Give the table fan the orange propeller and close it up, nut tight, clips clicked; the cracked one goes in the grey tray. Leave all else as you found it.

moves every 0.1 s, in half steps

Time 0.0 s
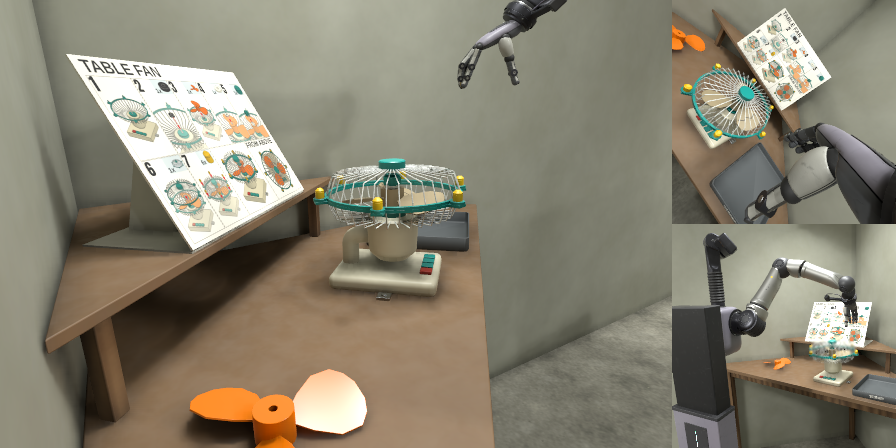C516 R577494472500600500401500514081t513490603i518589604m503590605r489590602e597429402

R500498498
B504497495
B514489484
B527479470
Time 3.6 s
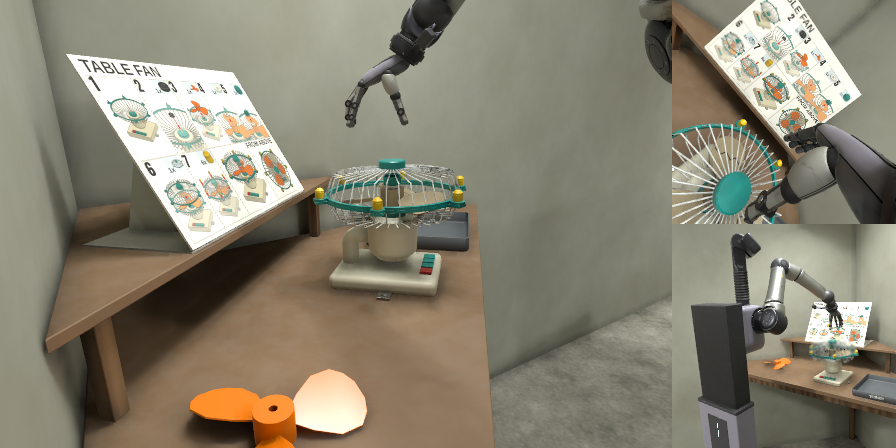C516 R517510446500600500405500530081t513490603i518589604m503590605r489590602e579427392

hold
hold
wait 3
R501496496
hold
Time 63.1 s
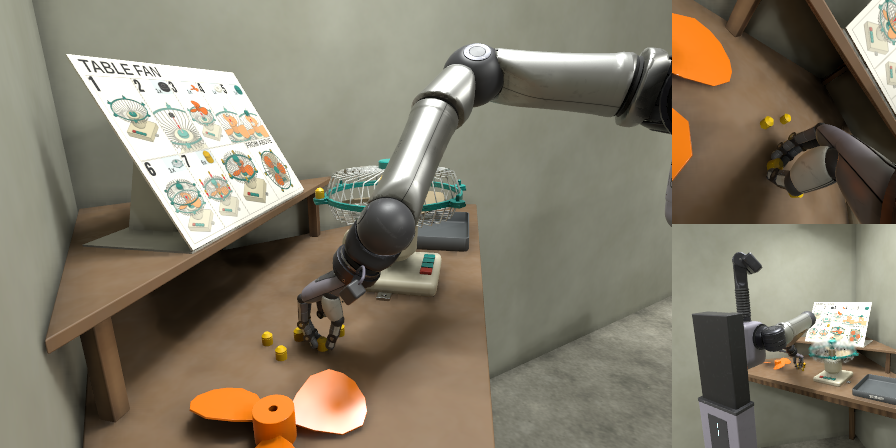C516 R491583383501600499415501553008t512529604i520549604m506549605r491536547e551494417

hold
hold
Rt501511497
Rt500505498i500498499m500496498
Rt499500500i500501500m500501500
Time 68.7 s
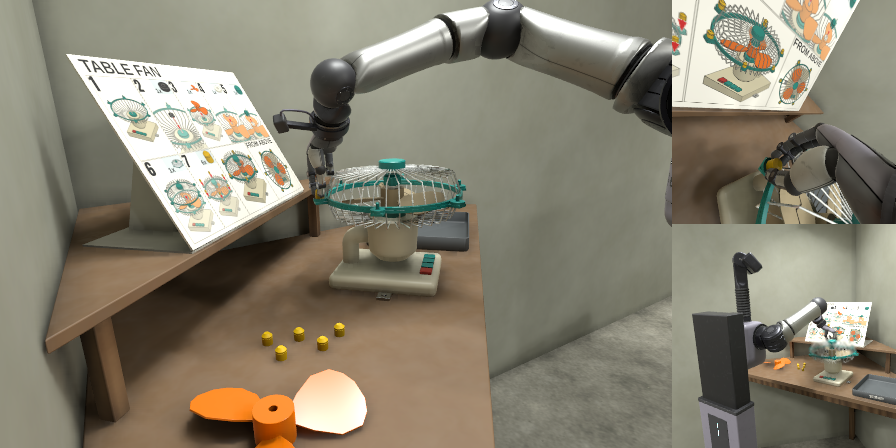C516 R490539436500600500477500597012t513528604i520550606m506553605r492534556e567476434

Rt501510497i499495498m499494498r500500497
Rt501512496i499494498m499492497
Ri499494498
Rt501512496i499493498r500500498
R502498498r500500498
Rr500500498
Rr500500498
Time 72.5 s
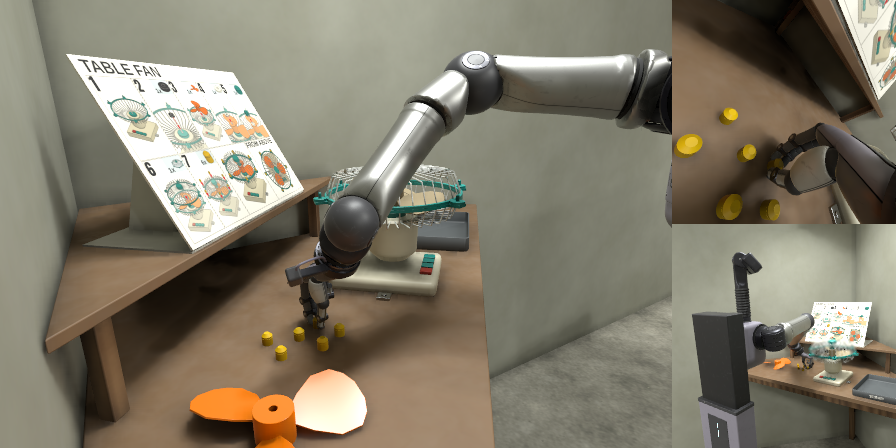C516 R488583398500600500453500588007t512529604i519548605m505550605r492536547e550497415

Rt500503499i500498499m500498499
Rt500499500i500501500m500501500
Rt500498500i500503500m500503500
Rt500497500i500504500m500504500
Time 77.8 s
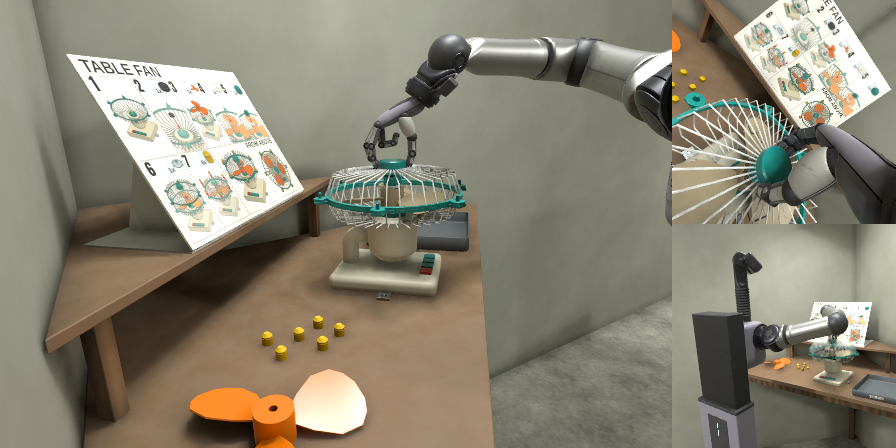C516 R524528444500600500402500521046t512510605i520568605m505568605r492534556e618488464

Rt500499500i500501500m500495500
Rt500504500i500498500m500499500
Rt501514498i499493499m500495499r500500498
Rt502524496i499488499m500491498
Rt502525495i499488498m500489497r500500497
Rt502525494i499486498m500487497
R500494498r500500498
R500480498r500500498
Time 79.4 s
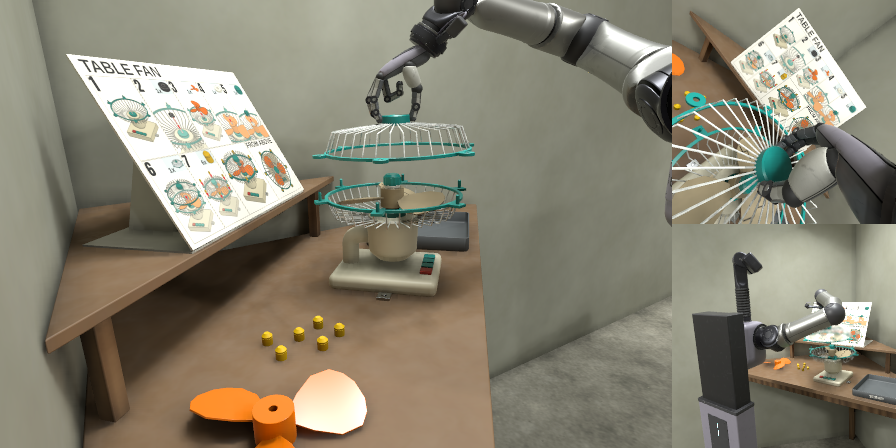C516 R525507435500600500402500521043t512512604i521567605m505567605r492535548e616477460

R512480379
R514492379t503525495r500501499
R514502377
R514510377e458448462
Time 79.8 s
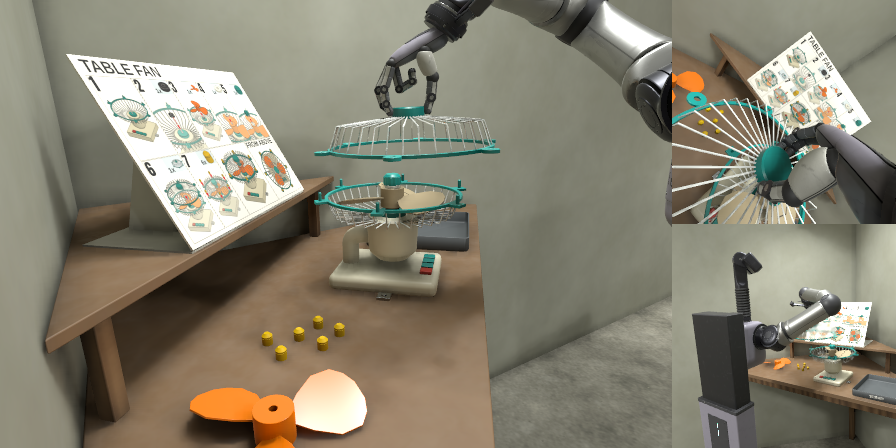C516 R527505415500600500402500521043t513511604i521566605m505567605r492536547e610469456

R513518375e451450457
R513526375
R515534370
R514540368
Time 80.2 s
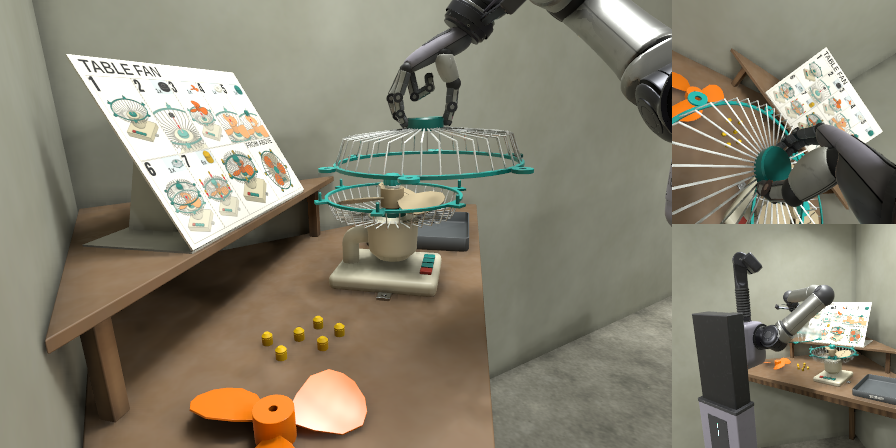C516 R530509394500600500402500521043t514511604i521566605m505567605r492536547e602459447

R514552368e427450416
R513566373500500500500e421460409
R513582397e422478415
R508598432e429494432
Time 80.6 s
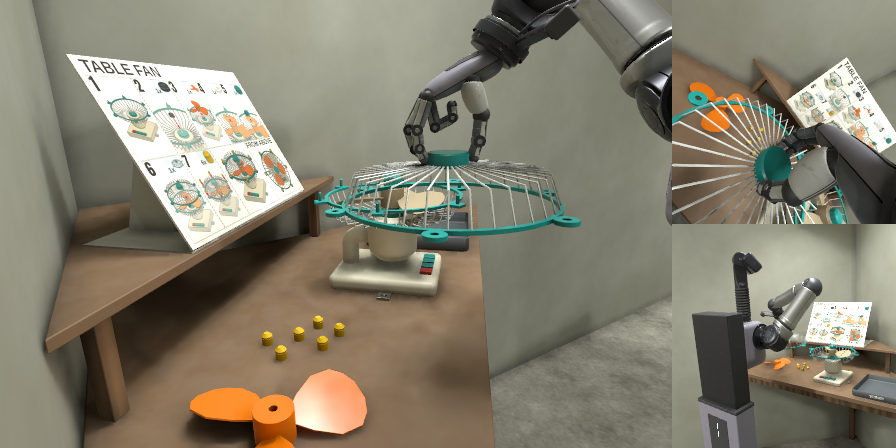C516 R532519373500600500402500521043t514511605i521566605m505567605r492536547e589452432

R503610469e437512455
R501618496t500525494e437524471
R500620512e439536483
R499620520e440544491
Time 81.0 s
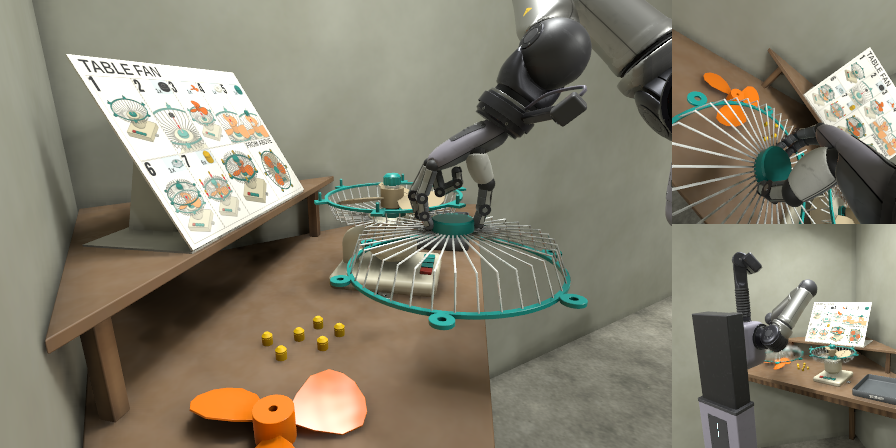C516 R532539370500600500402500521043t513511604i521566605m505567605r492536547e578455425

R500620524e439554495
R500620524e437564496
R499610520
R500592512
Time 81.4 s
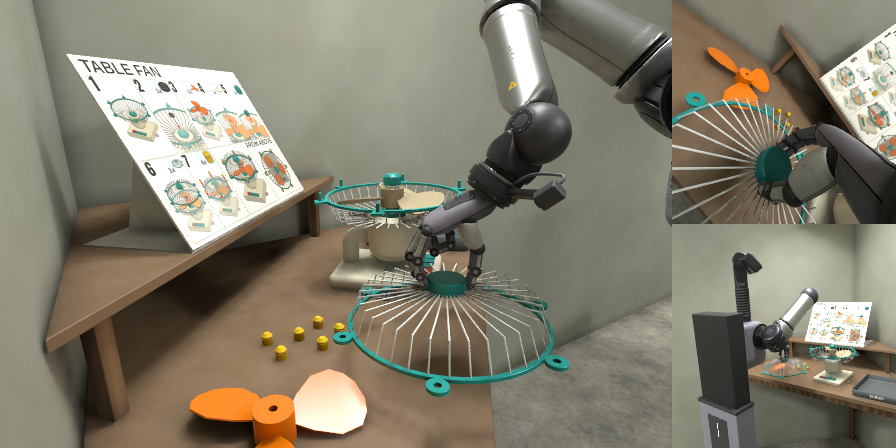C516 R532559374500600500402501521043t512511604i521566605m505567605r492536547e567465424

R501570504
R502552500
R502534498
hold
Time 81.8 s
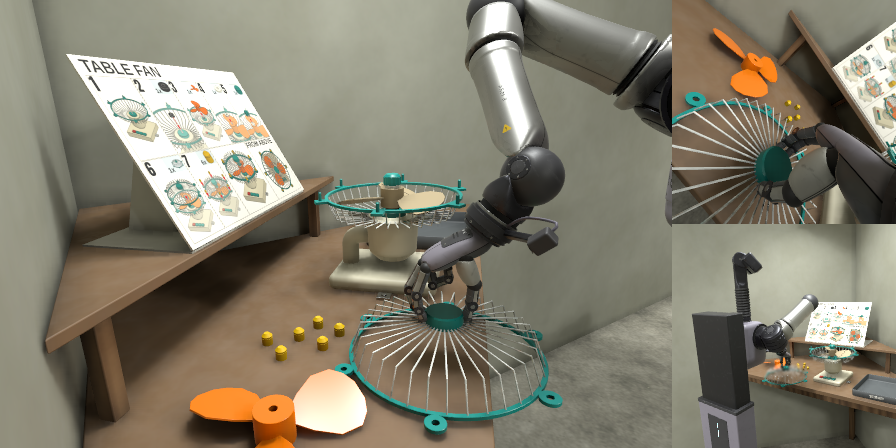C516 R532570375500600500402500521043t512511604i521566605m505567605r492536547e561472423

R500506498
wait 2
Rt502519497i498490499m500491498
Rt501507500i499497500m500497500
Rt500499500i500501500m500501500
Rt500498500i500502500m500502500
Rt500497500i500503500m500503500
Rt500496500i500504500m500504500
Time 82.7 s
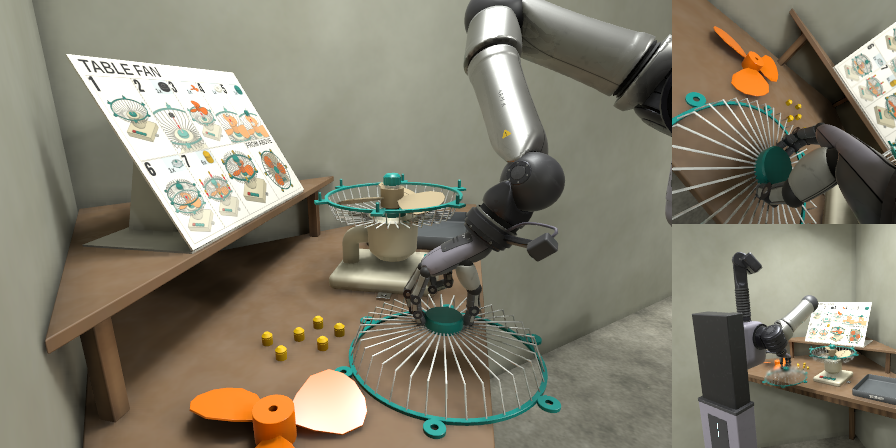C516 R532571375500600500402500521048t512508605i520569605m505569605r492536547e561473422

Rt500490500i500510500m500513500r500499504
Rt500492500m500514500r500498505
Rm501513500r500498506
Rt500499500m501502500r500499505
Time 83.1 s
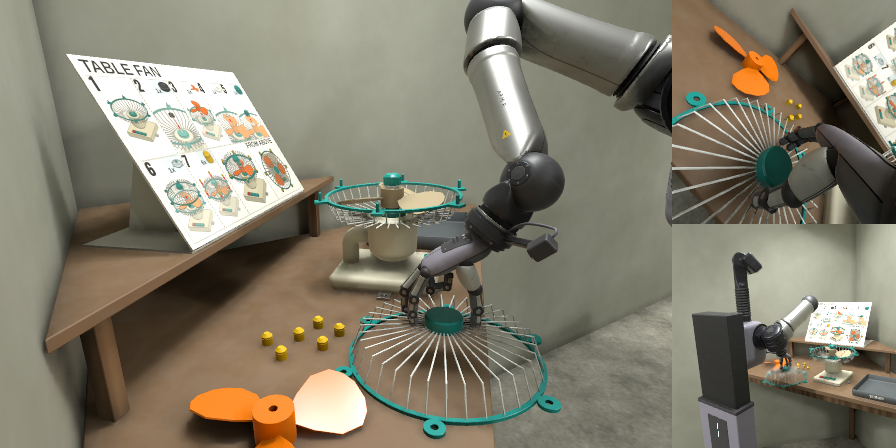C516 R532571375500600500402500521067t512500605i521578606m505581605r492534551e561473422

Rm500496500
Ri499500500r500500502
R500492500
R500466500500504500500
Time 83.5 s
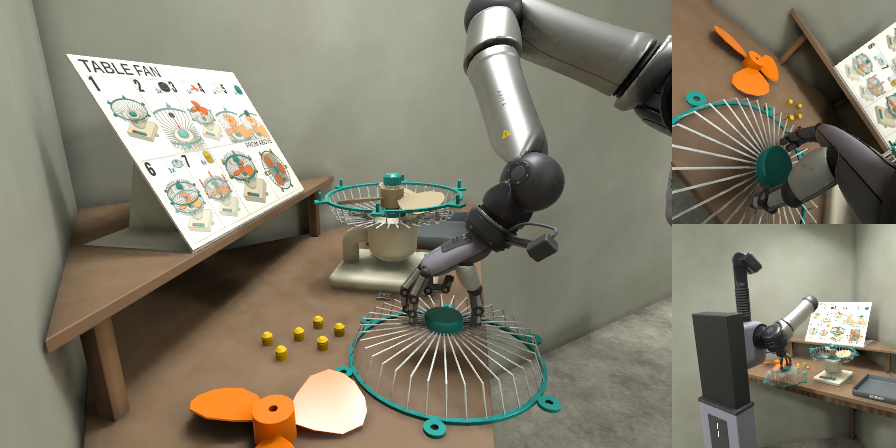C516 R532571375500600500402500521067t512500605i520579605m505579605r492533555e561473422

R500432502500512500500
R500398510500522500500
R498378525500532500500
R497372547500538500500
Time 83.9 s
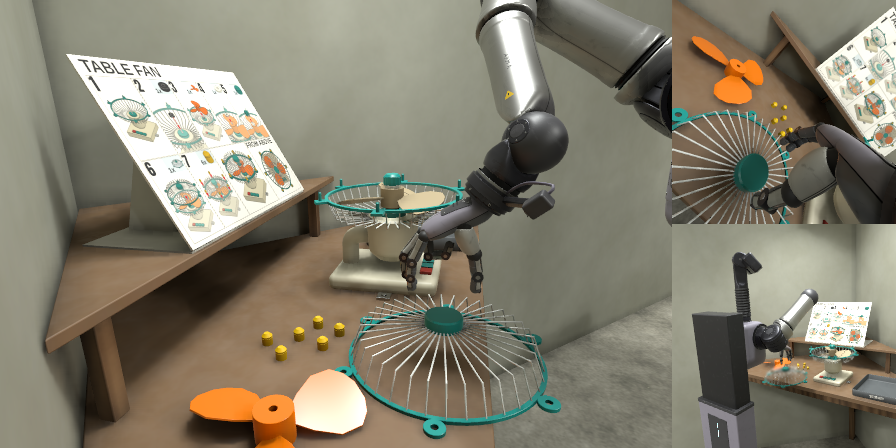C516 R531557377500600500405500531067t512500605i520579606m505579605r492533555e569463425

R494378568500542500500e592446549
R493390588500542500500e594466561
R489404603500542500500e589484563
R487420615502542500500e584496560
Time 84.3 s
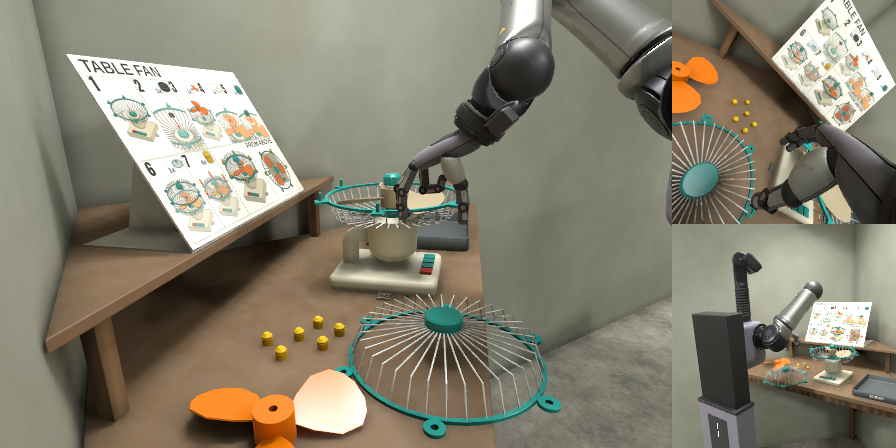C516 R530537390500600499415500553067t512500605i520579606m505579605r492533555e585456434

R486434623502542498500e575506555
R487448629502542498500e567514553
R486458634500540500500
R487470638502540500500
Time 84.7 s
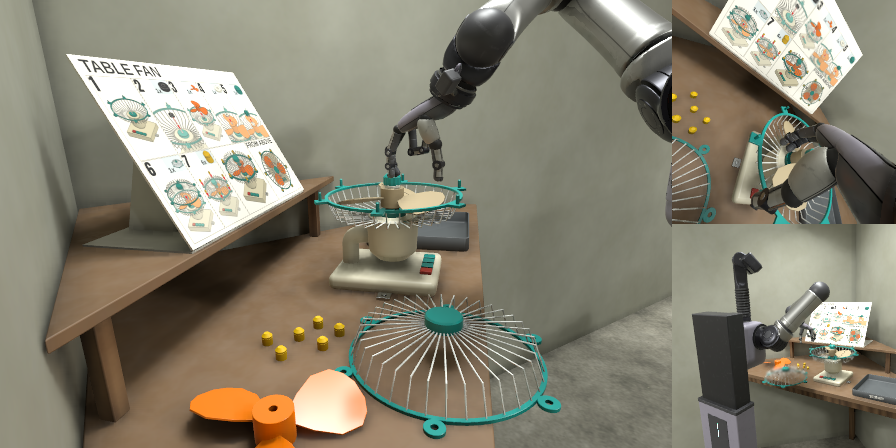C516 R528527412500600499431501572067t512500605i520579606m505579605r492533555e597458444

R485480640502542500500
R485496638502542500500e525528533
R485512630502540500500e512530528
R489534601502534500500e497528523
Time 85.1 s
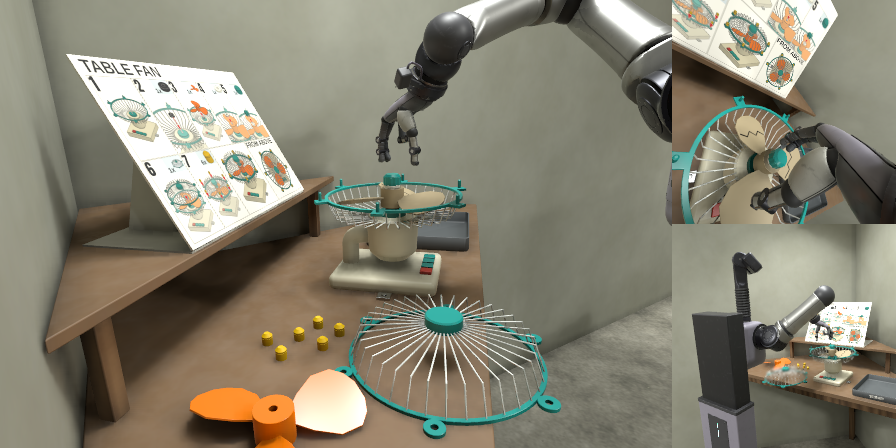C516 R525526435500600499450501587067t512500605i520579606m505579605r492533555e602462450

R494548566502526500500
R497550531502516500500
R500544510
R500528500
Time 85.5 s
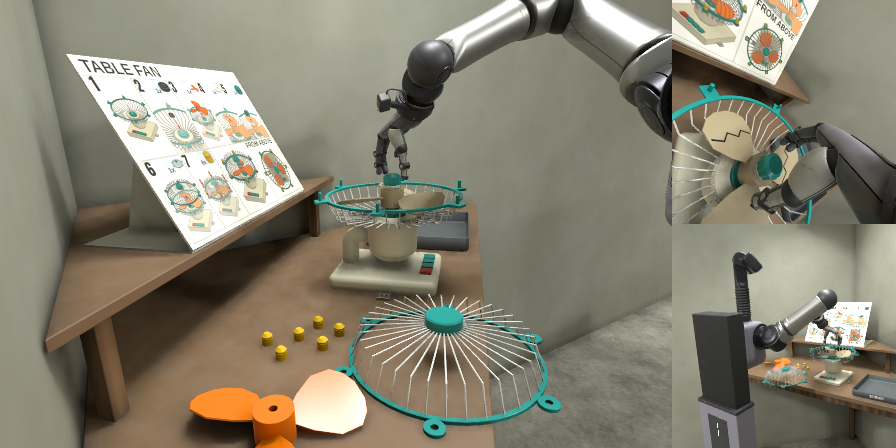C516 R524534444501600499461501592067t512500605i520579606m505579605r492533555e600465451

R500514498
hold
hold
hold
Rt500507500i500492500m500491500
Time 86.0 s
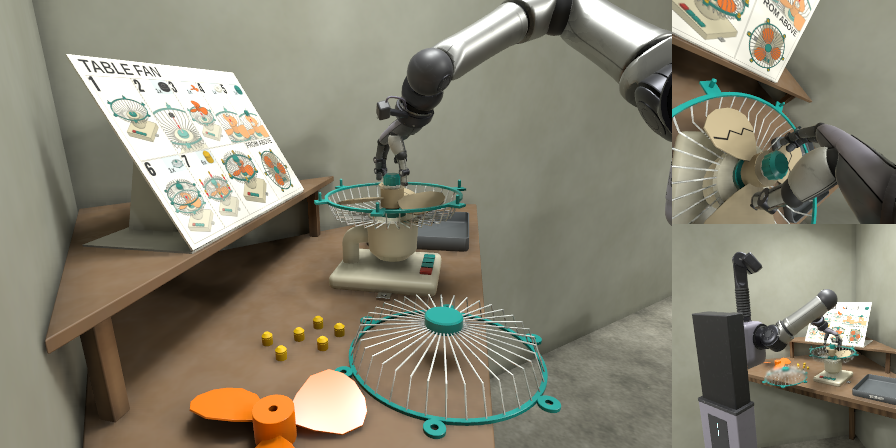C516 R524536444501600500461501592067t512500605i520579606m505579605r492533555e599465451

Rt500511500i500489500m500488500
Rt500511500i500489500m500488500
Rt500510500i500489500m500488500
Rt500510500i500488500m500488500
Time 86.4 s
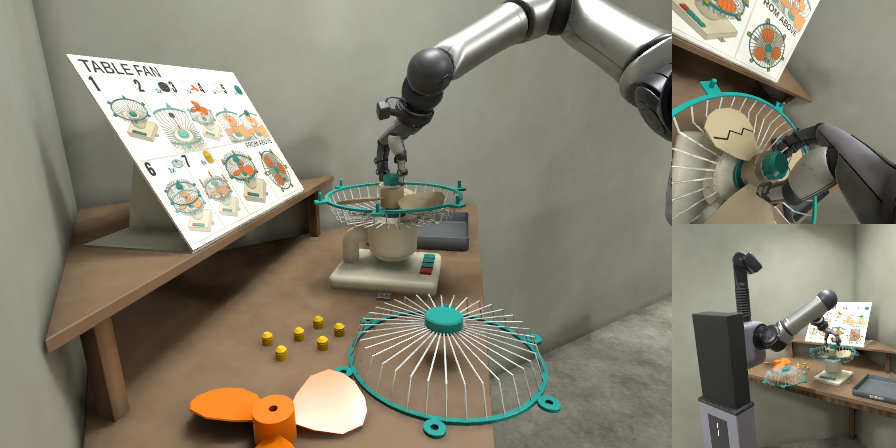C516 R524536444500600500461501592041t512511605i520566606m505565605r492533555e599465451

Rt500510500i500488500m500489500
Rt500510500i500494500m500498500
Rt501505498i500496498m500497498
Rt502517494i499490496m500491495r500501498
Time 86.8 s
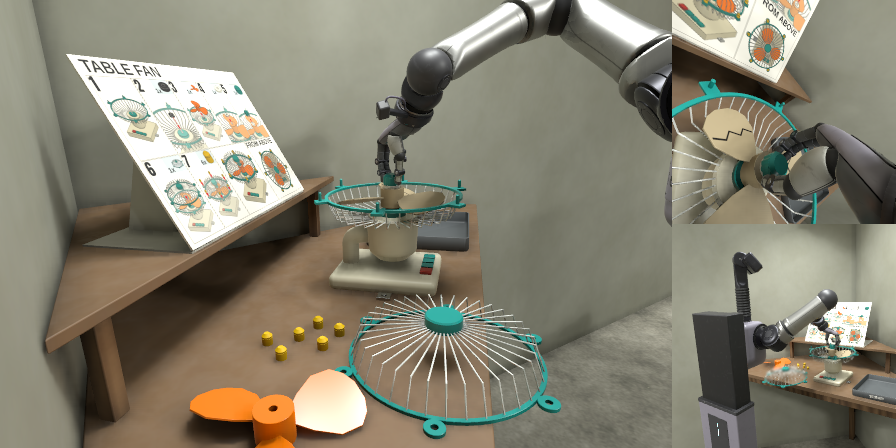C516 R524536444500600500461501592027t512520605i520559606m505559605r492533555e599465451

Rt503529488i498482494m500483493r500500497
Rt504530487i497481494m500483493
Rt504532486i497480493m499481492r500500498
Ri497480493r500500498
Rm499481492r500500498
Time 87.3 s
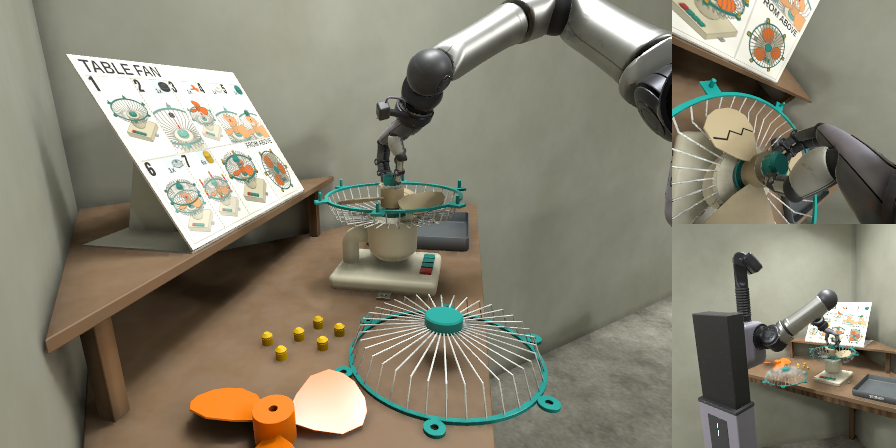C516 R524536444500600500461501592023t512522604i521557605m504557604r492534551e599465451

Rr500500498
hold
Rr500501498
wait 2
R502498498500496500500
R502498498500488502500r500501499
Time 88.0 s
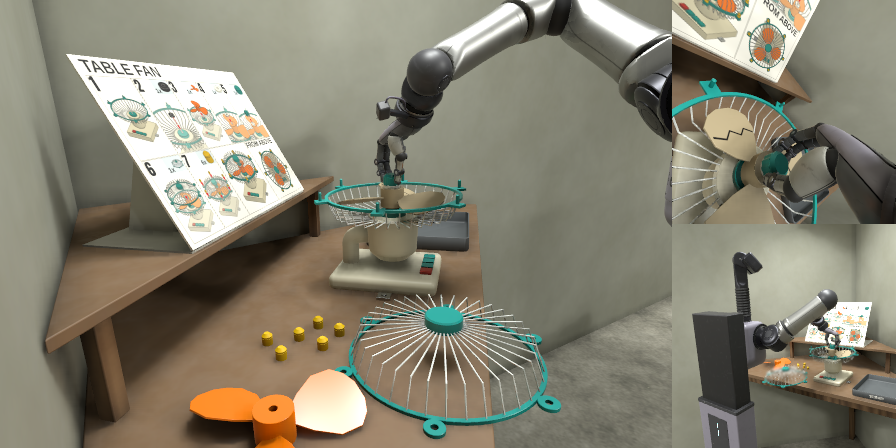C516 R524536444501600500460501592023t512522604i521557605m504557605r492535548e599465451

R502498498500476502500
R501498496500466500500
R501498496500458500500
R499498496500450500500e542528526
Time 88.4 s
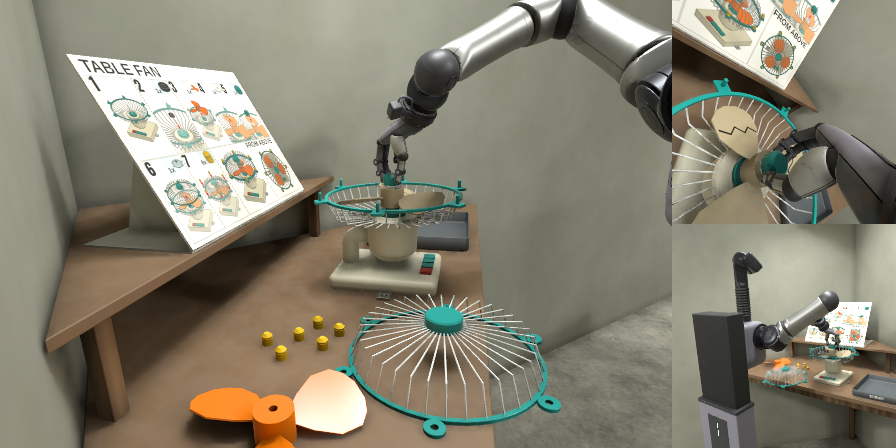C516 R524536445500600500446500584023t516522604i521557605m504556604r492536547e603467453

R499498494500444500500
R499498494500440500500t498531486m501484493r500501499
R497498492500436500500
R497498492500430500500t493530487m502486494
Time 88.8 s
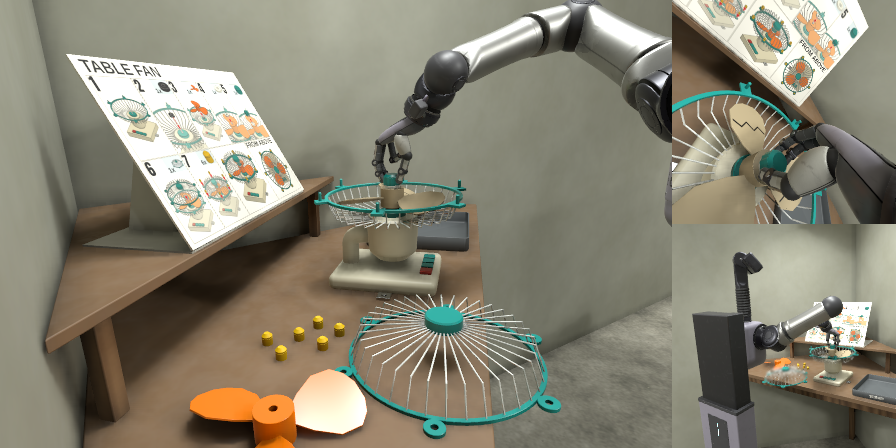C516 R524536445501600500422500562022t520522604i521558605m503555604r492536547e611472458

R499498492500422500500e549554527
R499498492498414500500t493529488e547560527
R499498494498404500500t497529488i496482494
R501498496498398500500t502528489i496484494
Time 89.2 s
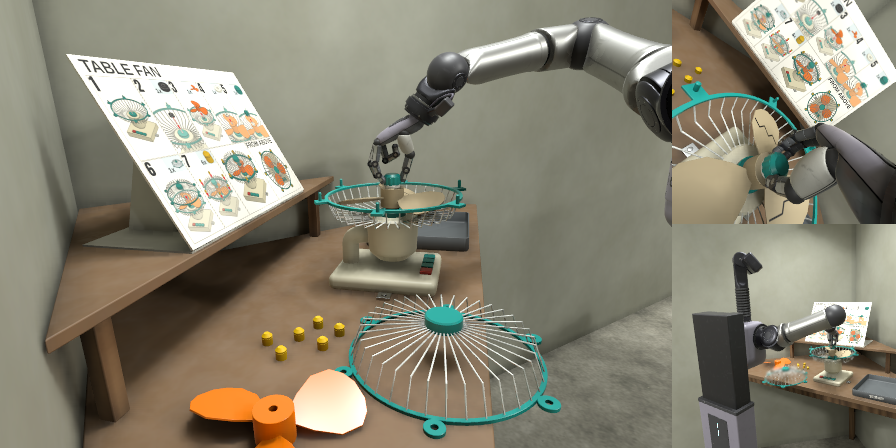C516 R524536444501600500402501519023t508521603i521555605m506558605r492537546e618481462

R502498498500398502500t506527490i497486495m499484493
R500498500500402502500t507525491m498484494
R500498500500414502500i497487496
R500498498500430502500t506525491m499485494
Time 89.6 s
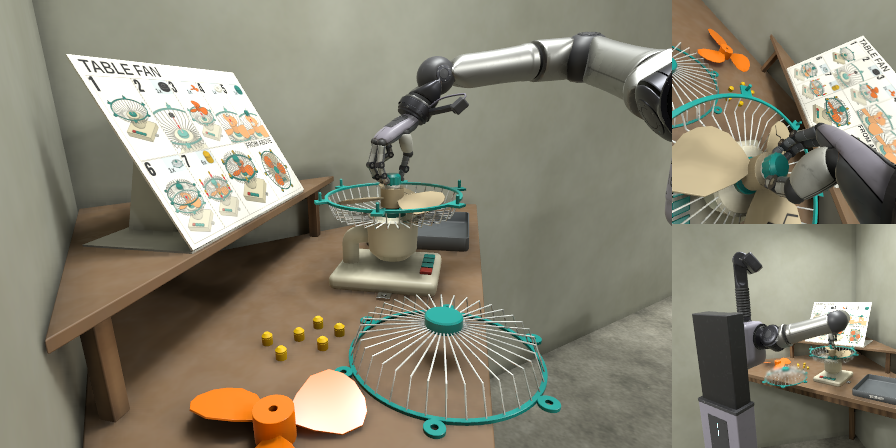C516 R524536444501600500407500463023t510521604i521555605m505557605r492537546e618486464

R500498498500454500500t505526491
hold
R499498496500492500500
R501498496
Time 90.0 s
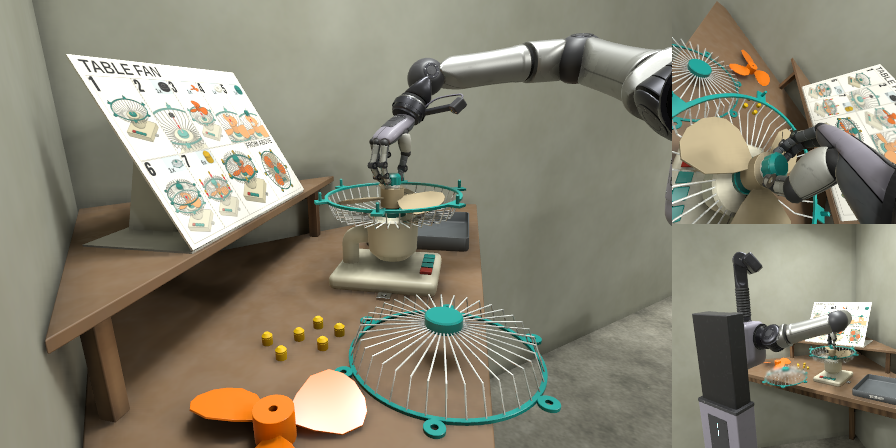C516 R524536444500600500416500446024t512520604i520556605m505557605r492537546e616486464

hold
hold
R499498496t501514497i499493498m500493498
R495496495t501500500i500499500m500499500
R491496491t500499500i500502500m500502500
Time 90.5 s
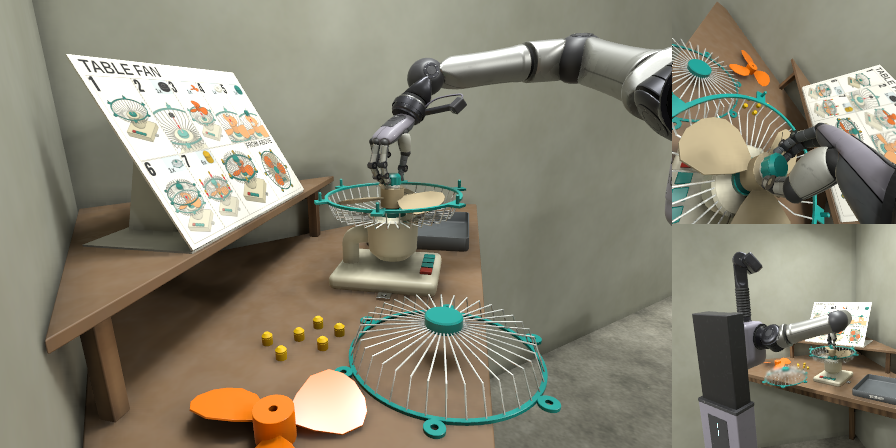C516 R524536444500600500416500446026t512518604i520556605m505557605r492537546e616486464

R488498490t500498500i500503500m500503500
R484498486t500499499i500505500m500505500
R480498487500502500500t501497499i500508500m500508500r500499502
R471498494500508500500t501490499i500515500m500514500r500498505
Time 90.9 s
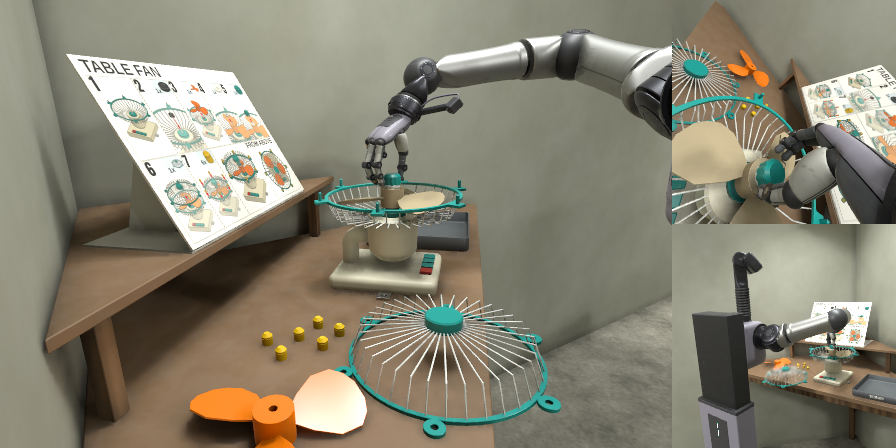C516 R521535443500600500416500446044t512507604i520563605m505564605r492536547e613484463

R462498502500514500500r500498506
R458498504500520500500t501497500r500498505
R458498500500522502500t499502500r500499504e470486490
R460498490500524502500t499506501e472484490
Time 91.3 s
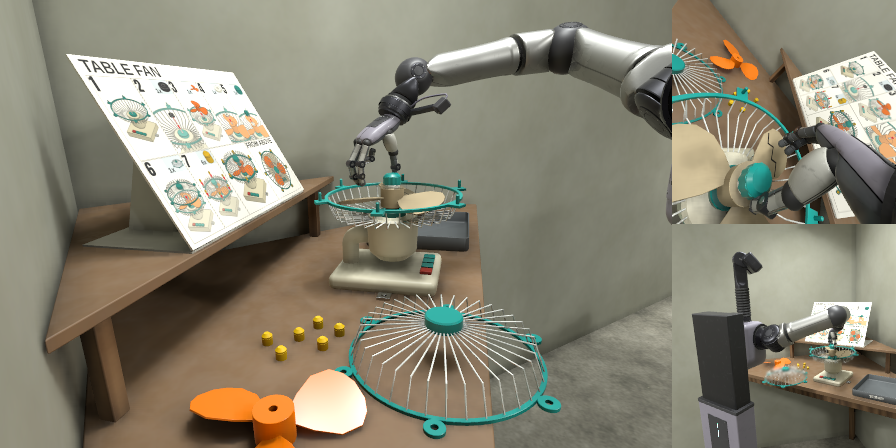C516 R516535444500600500411500455064t510497604i520574605m505573605r492534554e608481461

R462498477500524502500t501509501r500500502e474480488
R476498465500524500500t505510501e482474487
R496498460500524500500t509510501e496474488
R517498467500524500500t512508501
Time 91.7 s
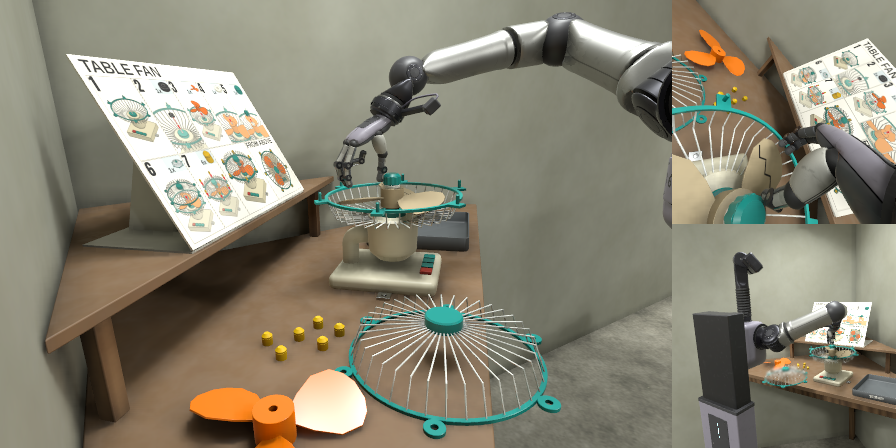C516 R511535439500600500406500467052t509509604i520574605m505573605r492534555e605478459

R534498483500524500500t512502501
R537498502500524500500t504499500
R533498517500524500500t498497500
R523500529500524500500t496495500
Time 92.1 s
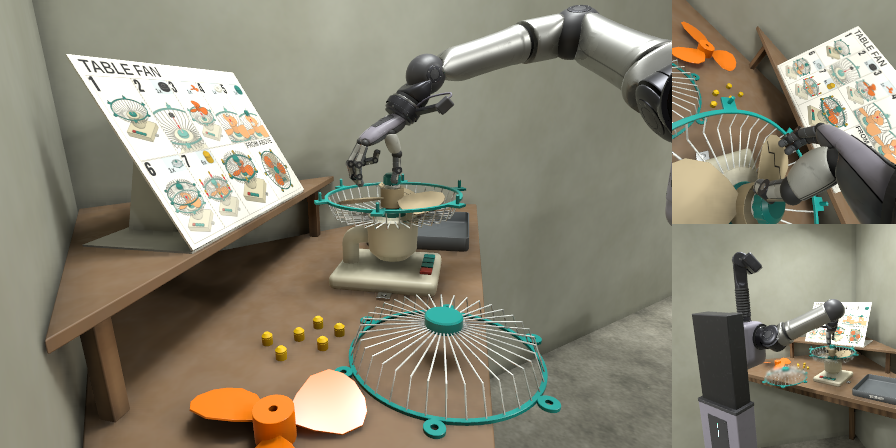C516 R517535440500600500402500481051t518510605i520574605m505573605r492534555e610475459

R515500534502522500500t494494500
R504500538502522500500t492494500
R492498540502522500500t489496499
R479498534500522500500t488500499
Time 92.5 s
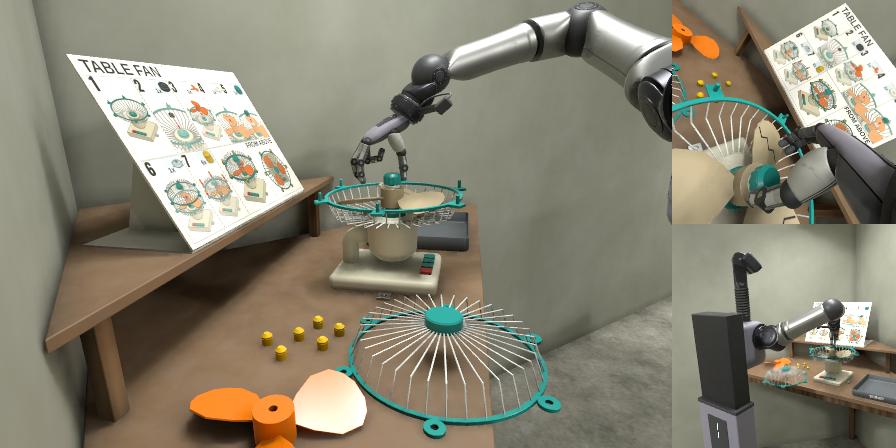C516 R519535446500600500400500494063t515498604i520574605m505573605r492534555e613474459

R467498523500522500500t490504500
R461498510500522500500t493507500
R459498496502522500500t498507500
R467498483502522500500t503509501e462472477
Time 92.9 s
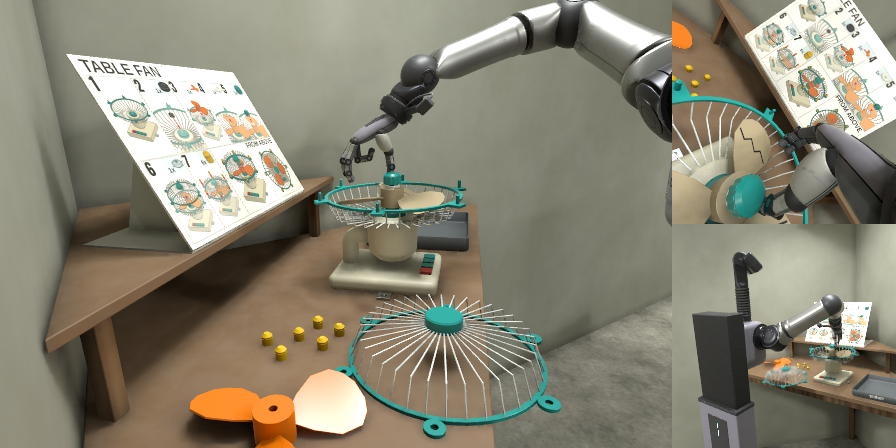C516 R513535448501600500400501507060t503502603i520574605m505573605r492534555e608470456

R479498471500522502500t506508501
R501498465500522500500t509506501
R520498469500524500500t511501501
R534498483500524500500t509497501
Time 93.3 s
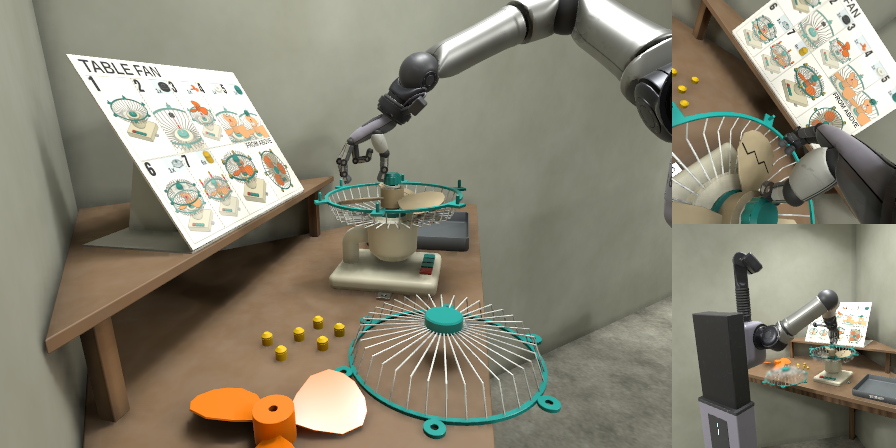C516 R512535443500600500402500520048t512513604i520574605m505573605r492534555e604465452

R540500500500524500500t506494501
R539500514500522500500t502492500
R532500525500522500500t498492500
R521500531502522500500t494492500
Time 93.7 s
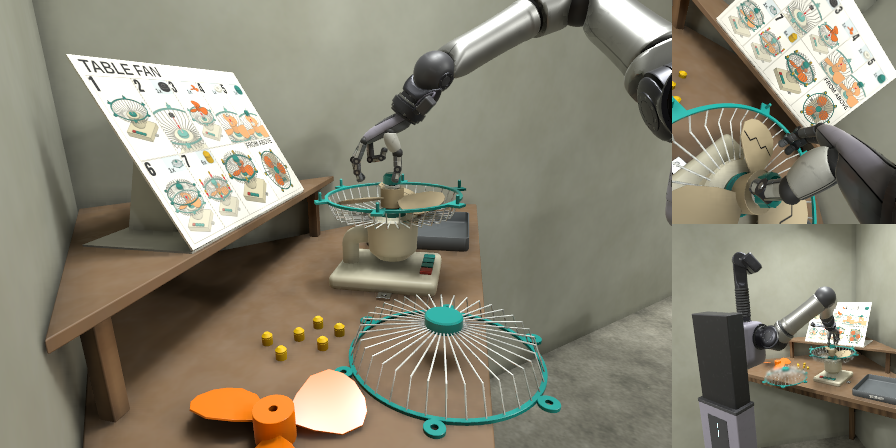C516 R518535445500600499406500533056t522506605i520574605m505573605r492534555e609462451

R510500537502522500500t492494500
R496500537502522500500t491498500
R483500533500522500500t489503500
R472498527500522500500t490508500
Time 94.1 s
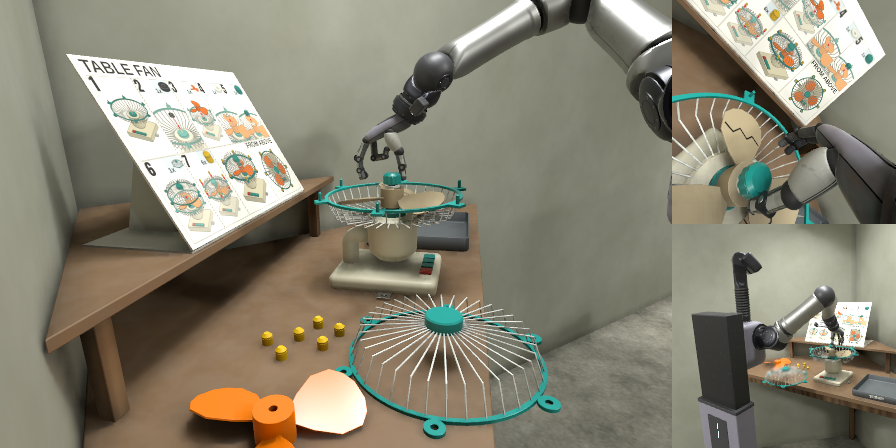C516 R519535451500600500411500546065t511496604i520574605m505573605r492534555e608461450

R462498516500522500500t494511500
R461498498500522500500t500511500
R469498480500522500500t504509500e456488476
R485498468502522500500t507507501e468484477
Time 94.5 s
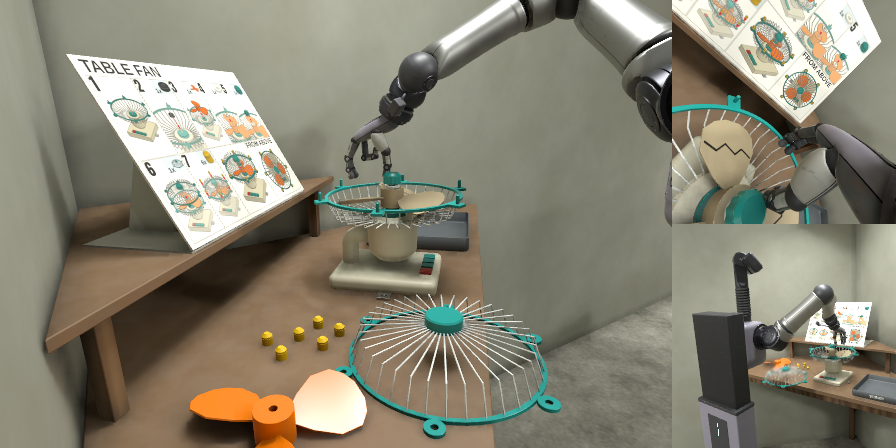C516 R513535452500600499417500556051t504510603i520574605m505573605r492534555e602460447

R504498463502524500500t509502501
R523498468500524500500t509497501
R535498478500524500500t507492501
R541500492500522500500t504488501
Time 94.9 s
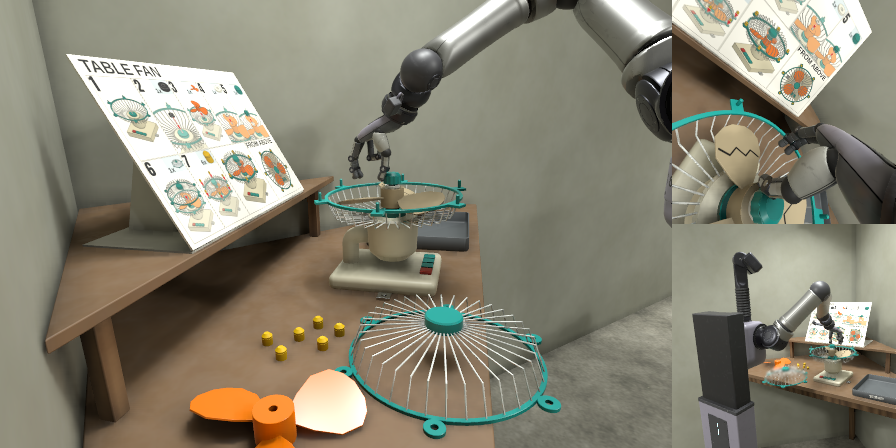C516 R516534447500600500426500567046t519516604i520574605m505573605r492534555e600456444

R541500504500520500500t499486501
R531502507500514500500t494486500
Rt492489500
Rt491495499
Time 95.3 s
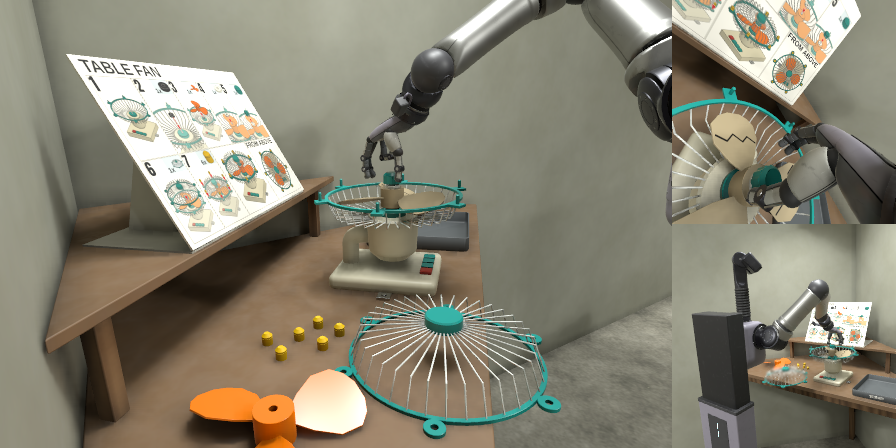C516 R521535448500600500432500573062t517499604i520574605m505573605r492534555e603455443

Rt491500500
Rt493502500
Rt495504500
R503498504t497506500
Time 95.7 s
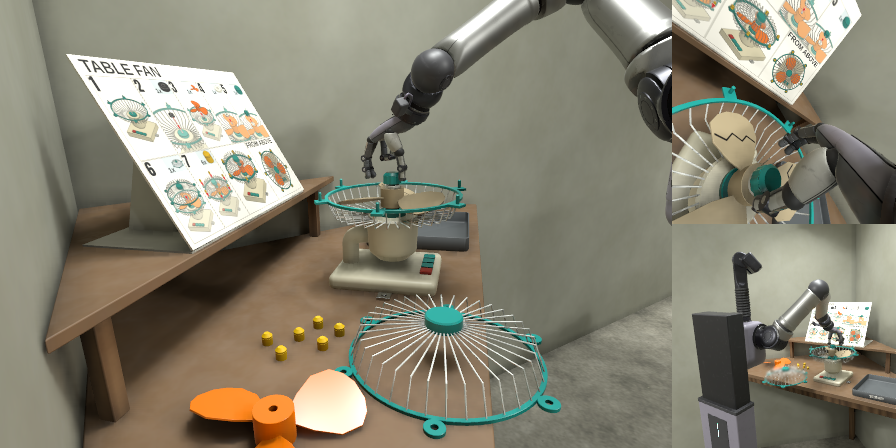C516 R521535448500600500432500573062t510499604i520574605m505573605r492534555e603455443

R506498513t499506500
R505500521t500507500
R498498527t501507500
R488498528t501508500
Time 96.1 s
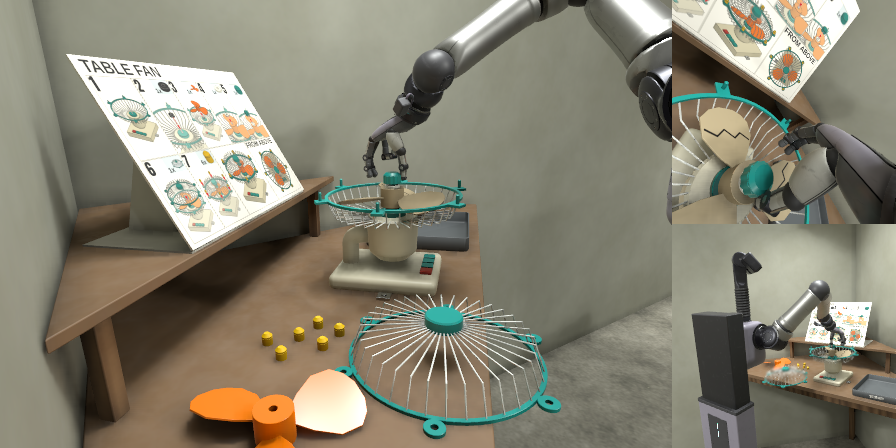C516 R522535452500600500432500573060t509501604i520574605m505573605r492534555e604456444

R478498526t502508501
R466498515t504508501
R460498502t506508501e467510497
R459498486t507506501e465506493
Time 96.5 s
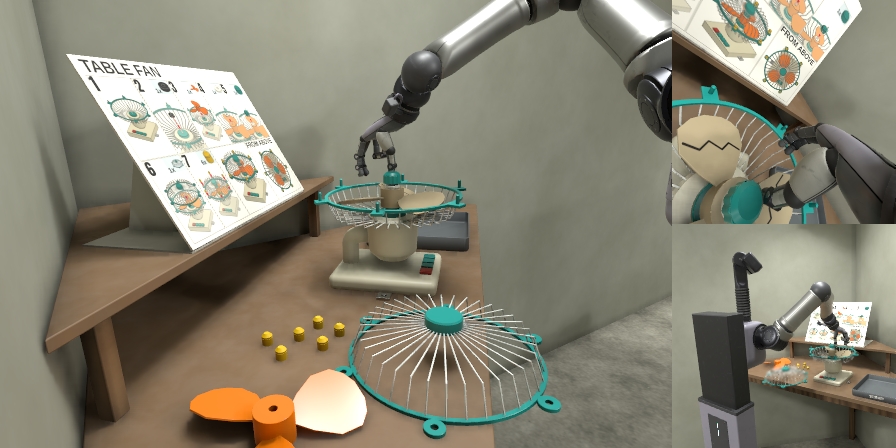C516 R517535455500600500431500573051t508510604i520574605m505573605r492534555e601457445

R467500469t508503501e468500489
R486500462t506499500e479494485
R508498462t502496500e498490488
R524498472t499495500e513490494
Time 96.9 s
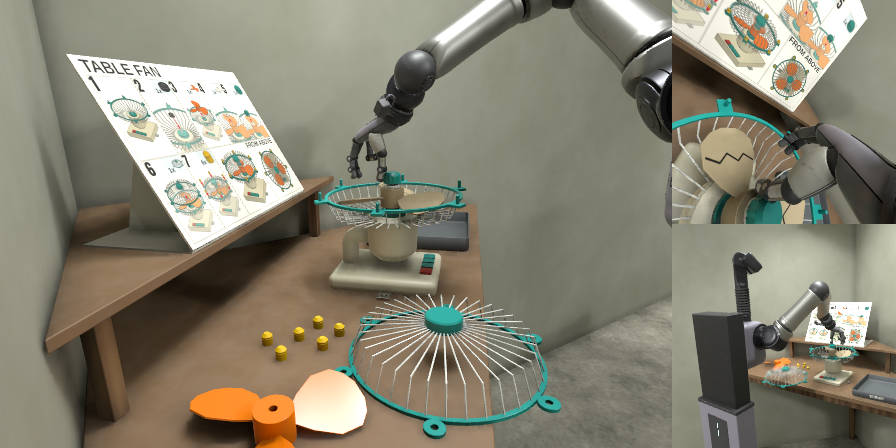C516 R514535449500600500432500573050t517511605i520574605m505573605r492534555e597456443

R531498479t497494500e522492501
R535500491t495493500
R536500501t492491499
R530498514t492493499
